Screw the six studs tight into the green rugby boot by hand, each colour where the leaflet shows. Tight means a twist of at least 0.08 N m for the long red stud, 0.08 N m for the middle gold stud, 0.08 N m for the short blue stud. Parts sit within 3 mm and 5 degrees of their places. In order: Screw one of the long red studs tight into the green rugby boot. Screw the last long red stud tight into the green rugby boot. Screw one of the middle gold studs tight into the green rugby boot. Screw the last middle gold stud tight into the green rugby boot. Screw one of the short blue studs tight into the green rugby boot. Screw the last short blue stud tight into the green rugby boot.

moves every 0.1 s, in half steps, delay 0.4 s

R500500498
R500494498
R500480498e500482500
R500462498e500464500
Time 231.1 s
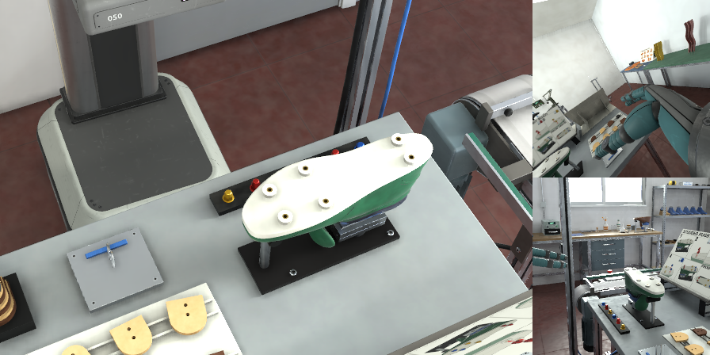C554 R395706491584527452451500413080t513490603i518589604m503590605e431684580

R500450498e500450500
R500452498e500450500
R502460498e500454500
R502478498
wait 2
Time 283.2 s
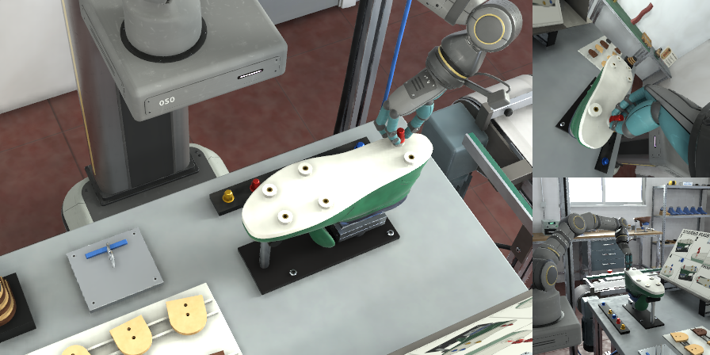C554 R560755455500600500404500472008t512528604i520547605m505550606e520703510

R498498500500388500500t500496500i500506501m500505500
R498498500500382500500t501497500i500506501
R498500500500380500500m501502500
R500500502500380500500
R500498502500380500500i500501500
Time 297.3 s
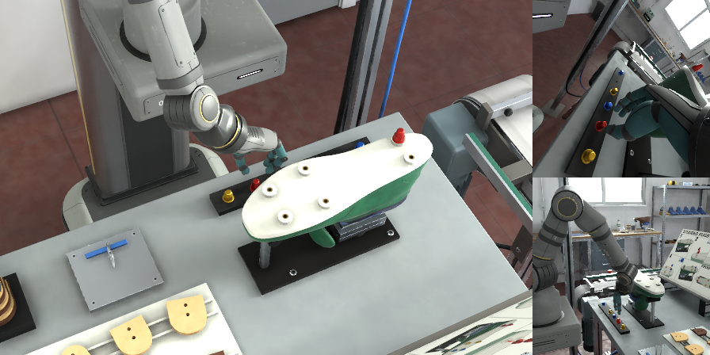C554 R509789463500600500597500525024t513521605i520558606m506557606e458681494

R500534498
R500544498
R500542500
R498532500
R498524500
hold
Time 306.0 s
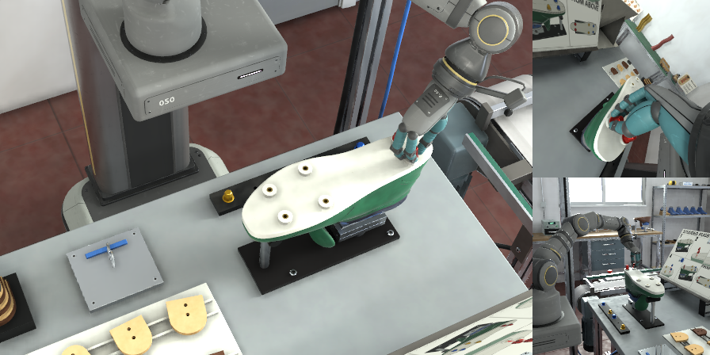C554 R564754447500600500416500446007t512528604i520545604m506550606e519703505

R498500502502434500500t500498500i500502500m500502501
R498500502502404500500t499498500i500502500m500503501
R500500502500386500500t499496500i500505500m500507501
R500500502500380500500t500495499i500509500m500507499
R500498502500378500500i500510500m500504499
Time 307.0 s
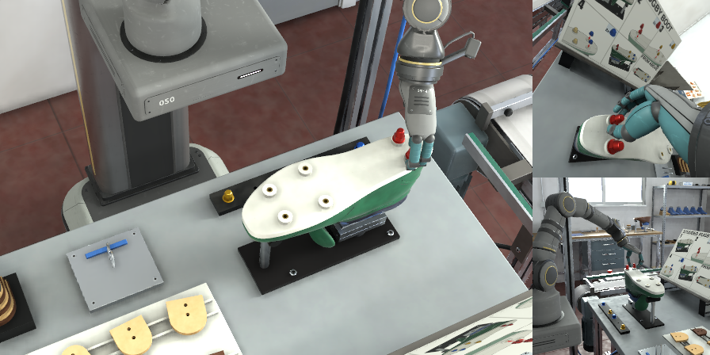C554 R565754448500600501514501401024t512521604i520557605m506557605e497680514

R498498496500400498500
R500496496500394498500
R502496496500386498500
R502494496502382496500
R500494498504378496500
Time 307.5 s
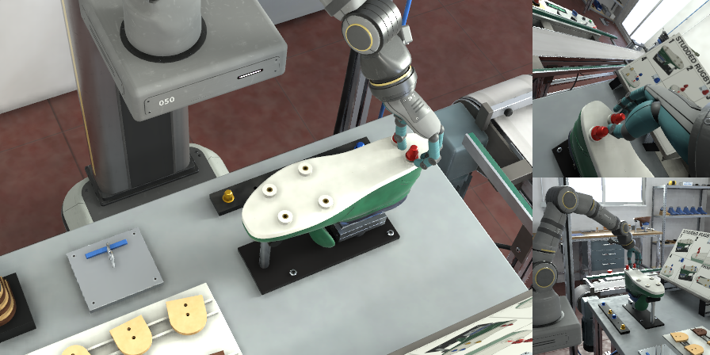C554 R564755448498600500583501444022t513522604i520557606m505556605e485678505

R498496498504378496500
R498498496502378498500
R498500496502378498500
R496500498502392500500
R494502498502430500500
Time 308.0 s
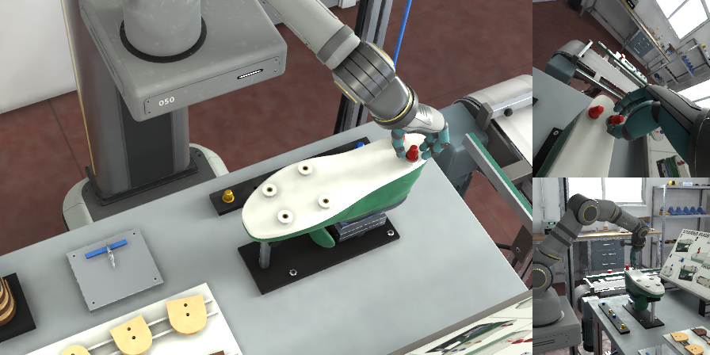C554 R564754448499600499594501533022t512522604i520557606m505556605e482689485

hold
hold
hold
hold
Rt500504500i500495500m500496500
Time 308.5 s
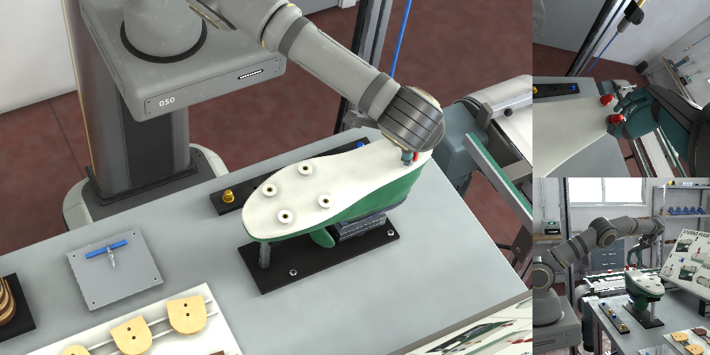C554 R564754447501600500552500585022t512522604i520557606m505556605e494707475

Rt500505500i500493500m500495500
Ri500493500m500495500
Rt500504500i500493500m500495500
Rt500504500i500493500m500495500
Rt500501499i499497499m500499499
Rt501507498i498496498m500497498
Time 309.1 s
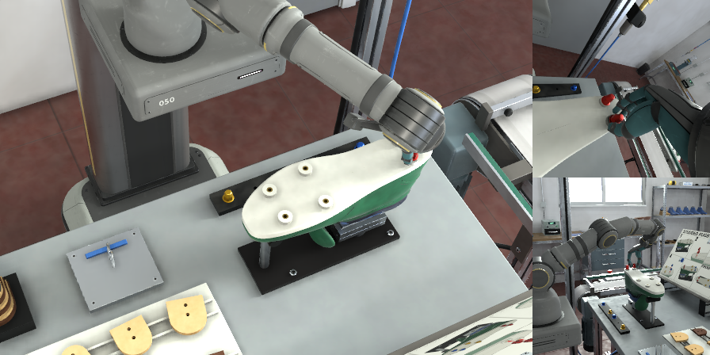C554 R564754447500600500552500586013t513526604i520551606m505552605e494707475

Rt501512496i498495497m500496497
R500500498500512500500t501514495i499493497m500494497
R500498500500550500500
R500498500500588500500t501513496
R500498502500612500500i498493498
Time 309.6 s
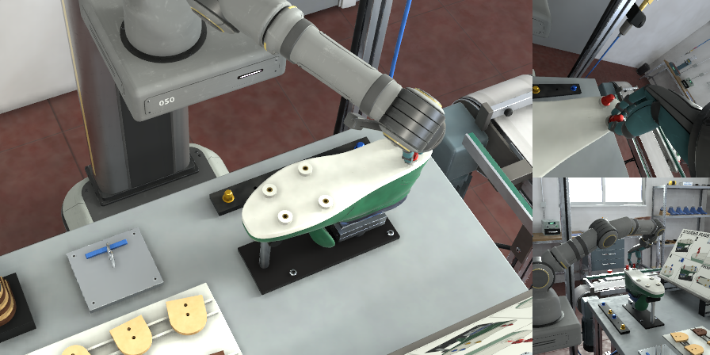C554 R564754447500600500552500586009t513527604i520548606m505550605e494707475

R500498502500618500500
R500498500500620500500
R500500500500618500500
R500500498500618500500
R500500498500616502500
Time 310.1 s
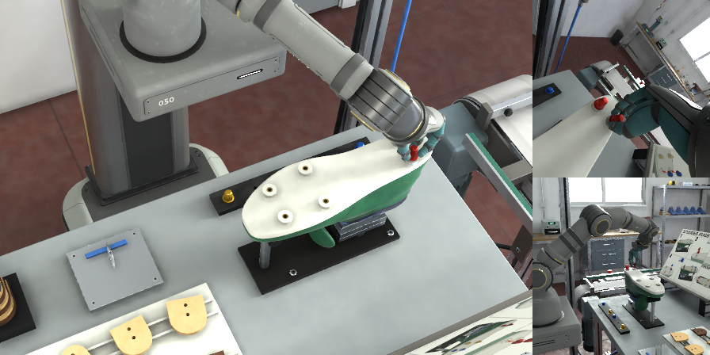C554 R564754448500600500593500537008t512527604i520546605m505550605e482690483

R500500498500610500500t503513496i499496498m499492497
R500500498498604500500
R500500498498602500500
R500500498498604502500
R500500496498610502500
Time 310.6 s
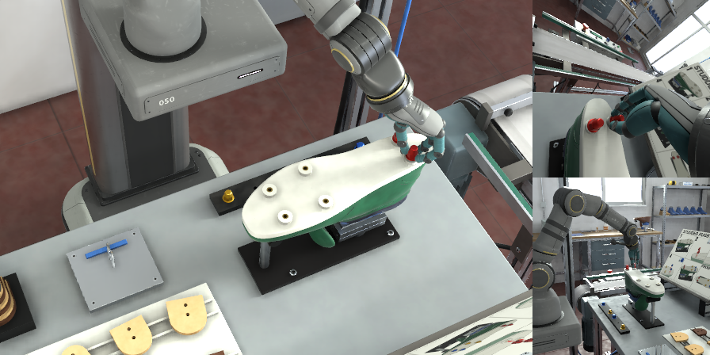C554 R565754448499600501585501448007t512528604i520546605m505551605e484678504

R500500496498616502500
R500498496498618502500
R500498496498620502500
R498498496498620502500
R498498496498620502500
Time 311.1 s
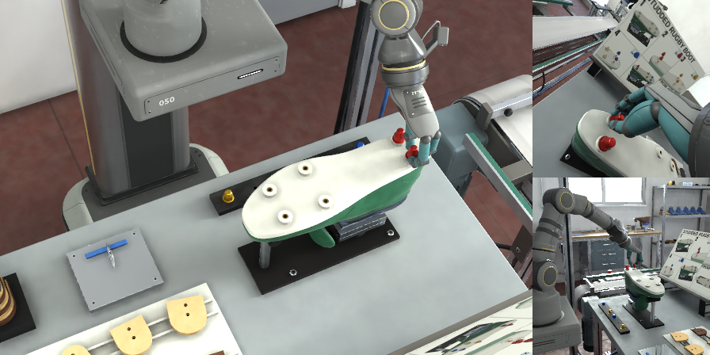C554 R565754448501600501517501401007t513529604i520547605m505551605e496680514

R498498498500612502500
R498498498500604502500
R498498498500590502500
R498500500502560502500
R498500500
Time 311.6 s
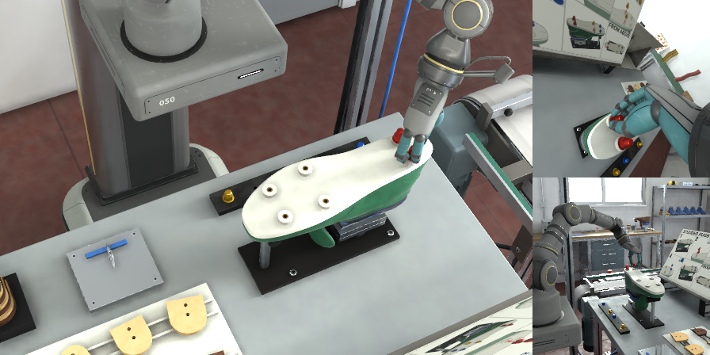C554 R565754447501600500430501429007t512529604i520546605m504551605e515696510

hold
hold
hold
R498500500500500500500t502510497i499497500
Rt501506498i500499500m500495498
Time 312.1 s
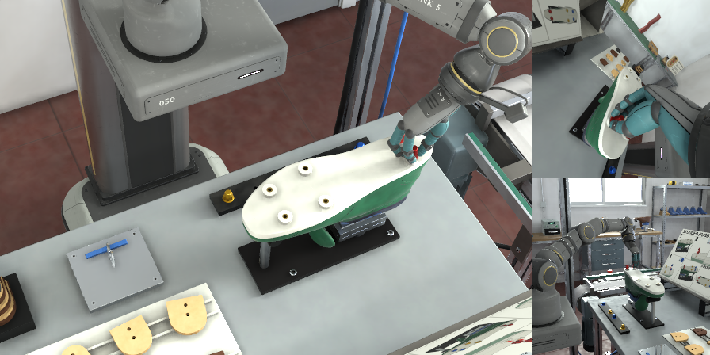C554 R565754447500600500407500464006t512529604i520546605m504551606e522712500

R498500502t500502500i500499500m500498500
R498500504500496500500t500499500i500500499m500501500
R498500502500484500500t500499500i500501499m500502500
R498500502500466500500t500498500i500502500m500503500
R498498500500434500500t500498500i500502500m500503500
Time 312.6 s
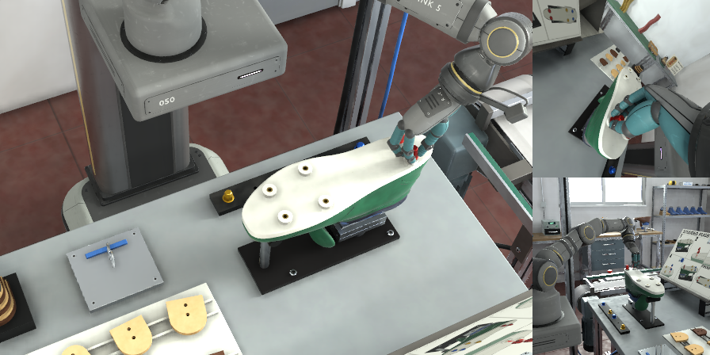C554 R565754447500600500407500464007t513528604i520546605m505551606e522712500

R498498500500404500500t500495500i500507500m500505500
R496498502500386500500i500509500m500503500
R496498502500380500500t500497500i500507500
R498498502500380500500
R500498500500380500500m501500499
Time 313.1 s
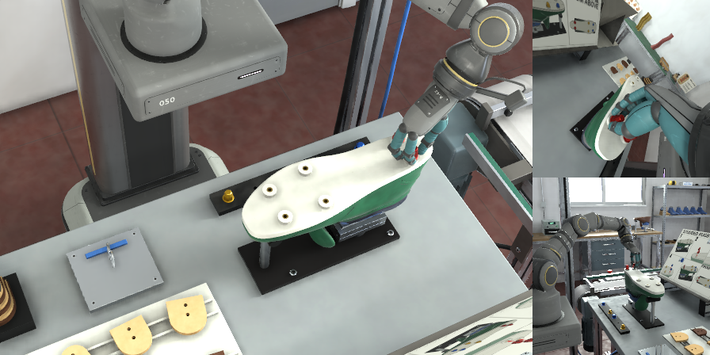C554 R565754447500600500426500433014t513525604i520550605m505555606e517698509

R500498500500380500500
R498498500500382498500m501500500
R496498500502388498500
R496498498500396498500
R496498496500402500500
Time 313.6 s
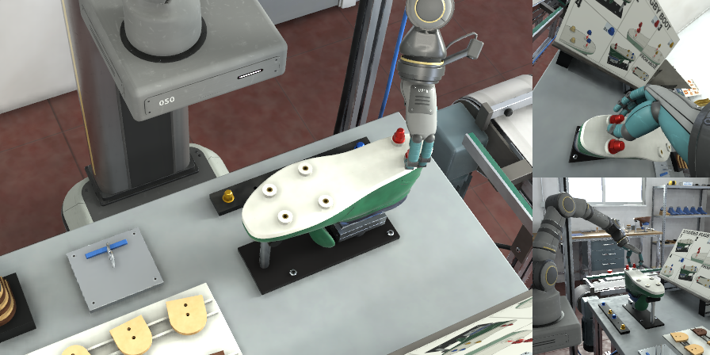C554 R565754447499600500511500401022t513522604i520557605m505556605e498681514

R498498496500406498500
R498498496500404498500
R500498498502396498500
R500496498502386498500
R500496498504380496500
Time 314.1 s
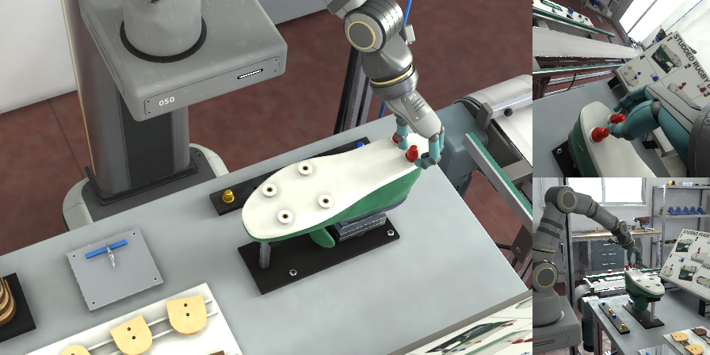C554 R564754448498600500581501441021t513522604i520557605m506556605e485678506

R498496496504380496500
R498498496504380498500
R498498498502382500500
R498500498502388500500
R496500498502394500500
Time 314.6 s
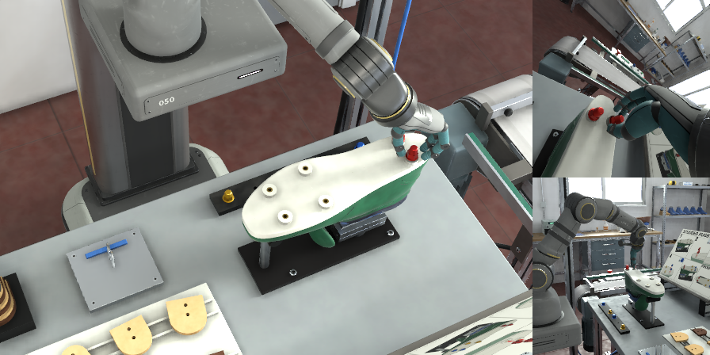C554 R565754448499600499597501525022t513522604i520557605m506556605e482687487

R496502498502420500500
R496502500502456502500
hold
hold
R496500500500500500500
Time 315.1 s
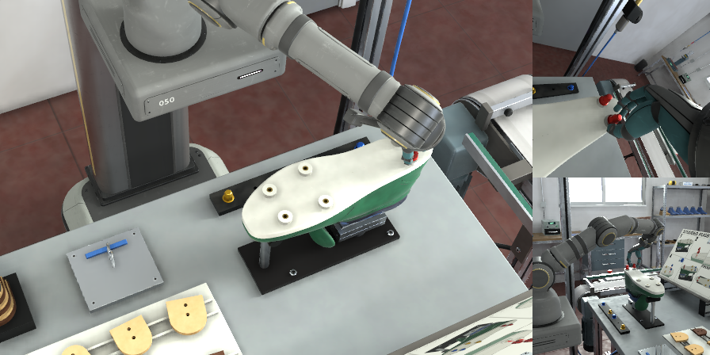C554 R565754447501600500545500589022t513522604i520557605m506556605e498710475

R498500500
hold
Rm500499500
Rt500505500i500496500m500494500
hold
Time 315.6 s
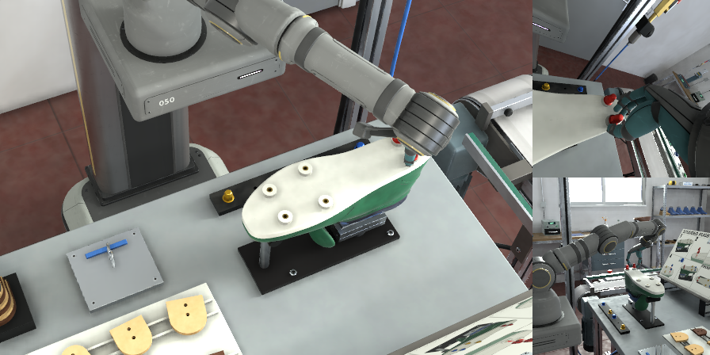C554 R564754447500600500539500592022t513522604i520557605m506556605e500713475

Ri499496500m500494500
Rt500504500i499496500m500494500
Rt500499500i500496500m500499499
Ri500496500
Ri500496500
Rt500502500i499500500m500499500
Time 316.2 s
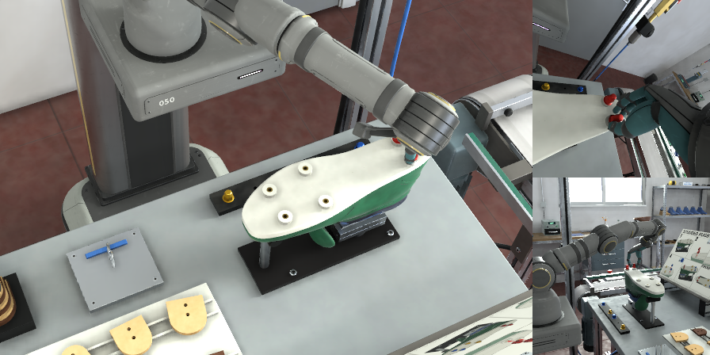C554 R564754447500600500539500592012t513526605i520552605m506550606e500713475

Rt500507498i499498499m499497499
Rt500509498i499497499m499496499
R498498498500522500500t500507498
R498498500500558500500t501507498m500496498
R498498500500588500500t501508498i499495498m500495498
R498498502500608498500t501509498
R498498502500618498500t501510497i499494498m500494498
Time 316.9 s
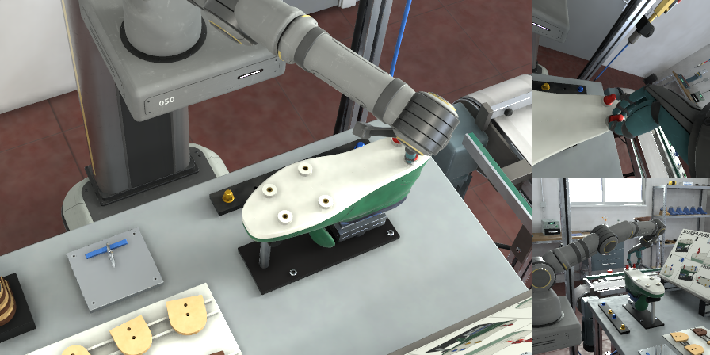C554 R564754447500600500539500592009t513528604i520550605m505550605e499711475

R498498502500622500500t502512496m500494497
R500498502500622500500
R500500502500622500500t503512496
R498500502500620500500
R500500502500612500500
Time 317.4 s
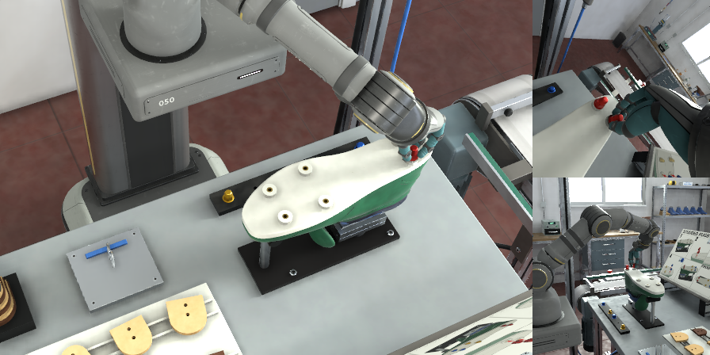C554 R564754447500600500592500540008t511528604i520549605m505549605e482689485

R500500502500604500500
R502500502500598500500
R502498502500598500500
R502498500498600500500
R502498500498608500500
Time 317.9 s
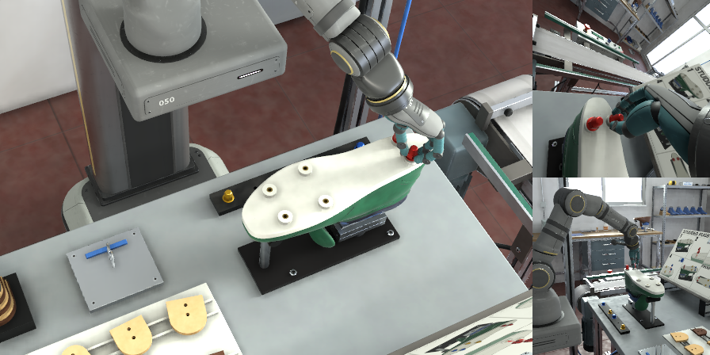C554 R564754447499600500587501450008t511528604i520549605m506550605e485678505

R502498498496616500500t504511497
R502498498498622502500
R502498498498624502500
R502498498498624500500
R502498498498620500500
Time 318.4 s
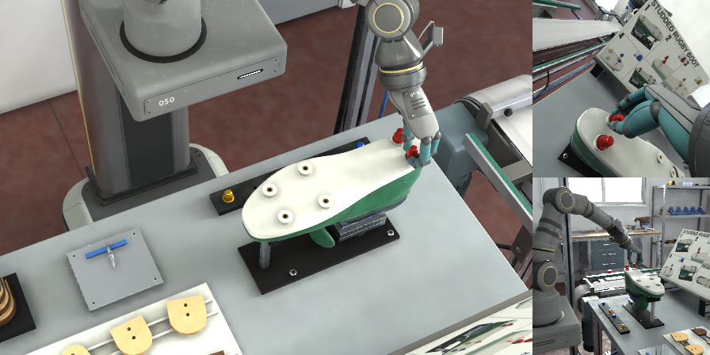C554 R564754447500600501523501403008t511528604i520549605m506550605e497680514

R502498498498614500500
R502498496500604502500t505512496i499495498
R500498498500574502500
R500498498500538500500
hold
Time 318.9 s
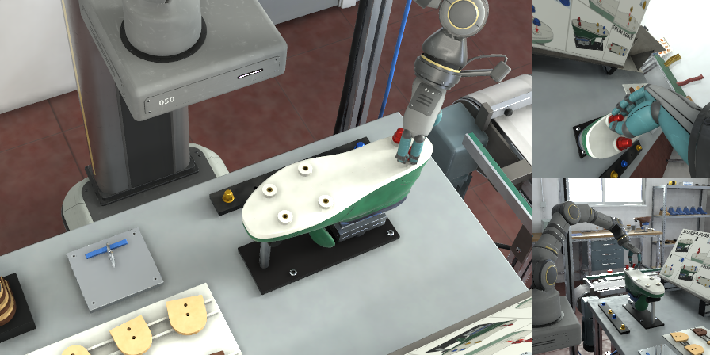C554 R564754447500600500433500426008t511528604i520549605m505550605e516697509

hold
hold
R500498498500498500500t503507498i499497499m500495498
R500498500500494500500t501501500i500499500m500499500
R500498500500482500500t500499500i500501500m500501500
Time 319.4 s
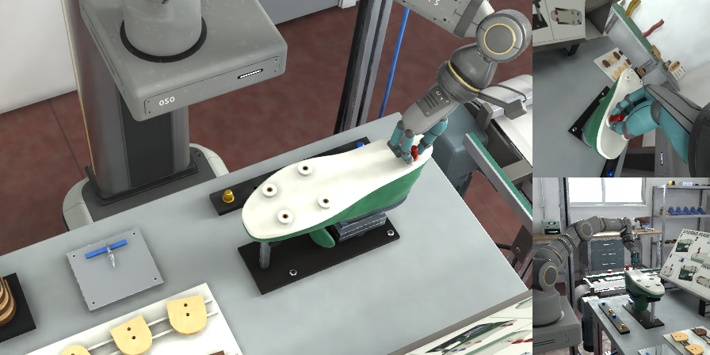C554 R564754447500600500409500460008t512528604i520549605m505550605e521709502

R498498500500466500500t500499500i500501500m500502500
R498498498500432500500t500498500i500502500m500503500
R500498498500402500500t500497500i500503500m500503500
R498498500500380500500t501495500i500505500m500505500
R498498502500374500500
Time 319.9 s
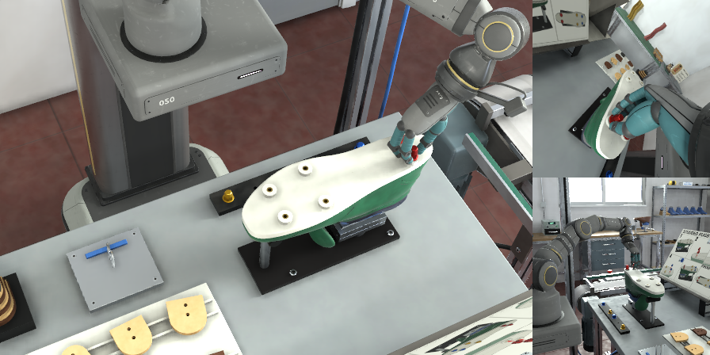C554 R564754447500600500413500451011t511527604i520551605m505551605e520705505

R498498504500372500500t501498500i500503500
R500498502500374498500
R500498502500376498500
R498498500500380498500
R498498500500386500500
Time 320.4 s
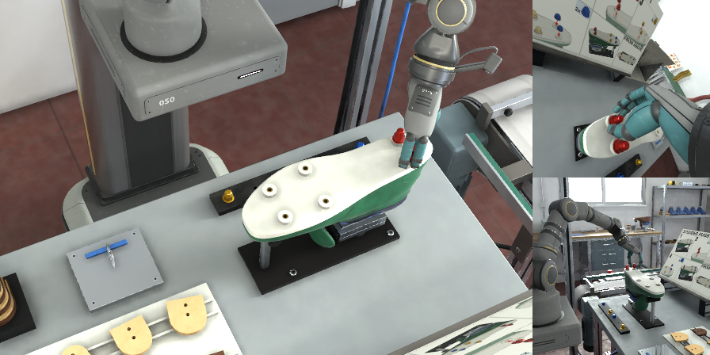C554 R564754447499600500483500401021t512522604i520556605m505556605e503684514

R496498496500396500500
R496498496500400498500
R498498496500400498500
R500496496502396498500
R502496496502388496500
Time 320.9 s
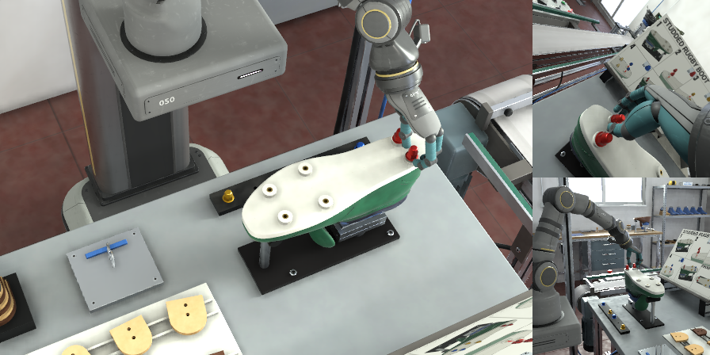C554 R564755448498600500569501428021t513523604i520556605m505557605e488677510

R502494496504378496500
R500496496504374496500
R498496496504372498500
R496498498502374498500
R496500498502378500500
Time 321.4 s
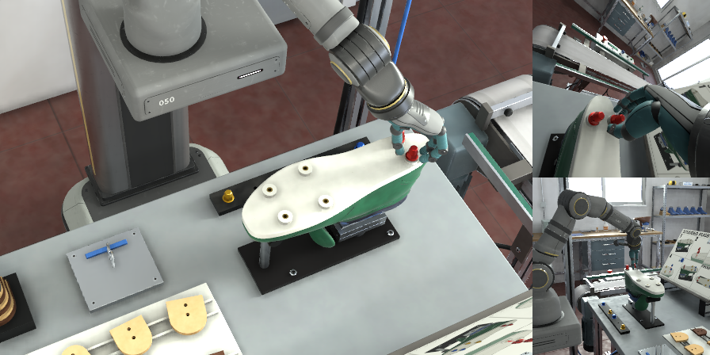C554 R564754448499600499600501504022t513522604i520556605m505557605e482683492

R496502498502414500500
hold
R496500500502488500500
hold
hold
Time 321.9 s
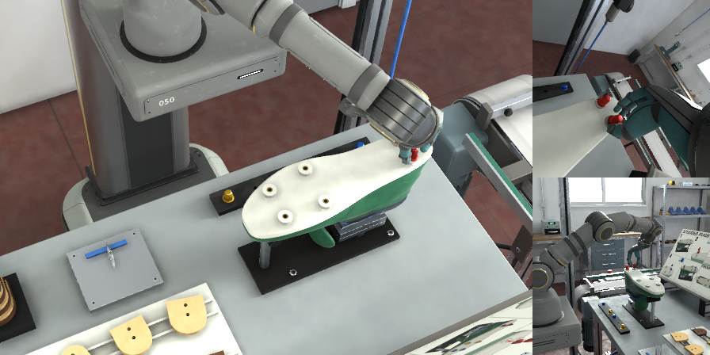C554 R565754447500600499556501583022t513522604i520556605m505557605e494705476

R498498500
hold
Rt500505500i500495500m500495500
hold
Rt500505500i500495500m500494500
Rt500504500i500495500m500494500
Rt500499500i500495500m500494500
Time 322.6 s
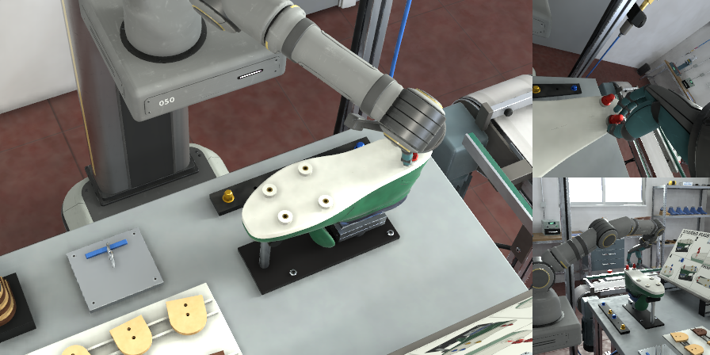C554 R564754447500600500552500586021t513522604i520556605m505557605e495707476

Ri500494500m500499500
Ri500494500m500500499
Rt500502500i500497500m500497499
Rt501507498i499497498m500495498
Rt501511497i498496497m499493497
